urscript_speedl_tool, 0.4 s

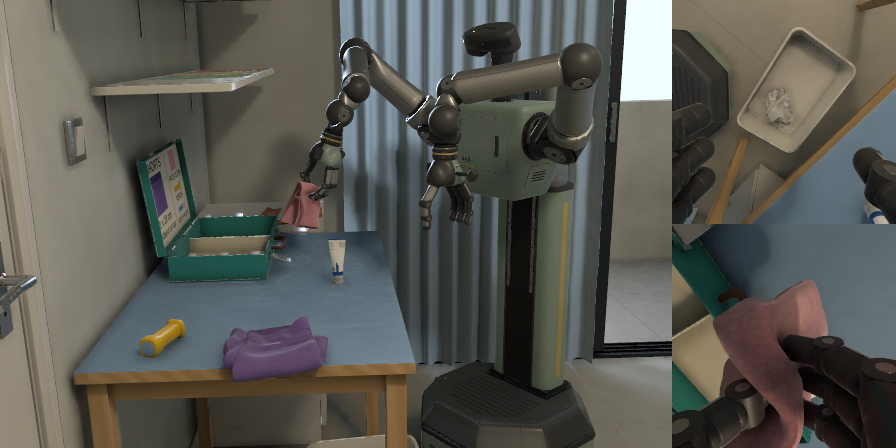R -75 388 1940, -35 94 0, 84 31 -44, 7, tips 0 -11 144, 23 7 145, 0 14 147, -23 8 145. L 245 401 1635, -1 100 0, -80 -1 -59, 89, tips 0 54 145, 23 -53 147, 0 -52 147, -23 -53 147. Base. Camera 1352, -1 24 97, 100 3 0

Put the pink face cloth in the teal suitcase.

speedl(in_tool([0.087, -0.176, 0.031, 0.34, -0.10, -0.53]), a=5) # right
rq_move(255) # right
set_thumb([0.000, 0.000, 0.000]) # right
set_index([0.000, 0.000, 0.000]) # right
set_middle([0.000, 0.000, 0.000]) # right
set_ring([0.000, 0.000, 0.000]) # right
speedl(in_tool([0.000, 0.000, 0.000, 0.00, 0.00, 0.00]), a=5) # left
rq_move(74) # left
set_thumb([0.000, 0.000, 0.000]) # left
set_index([0.000, 0.000, 0.000]) # left
set_middle([0.000, 0.000, 0.000]) # left
set_ring([0.000, 0.000, 0.000]) # left
set_base([0.000, 0.000, 0.000])
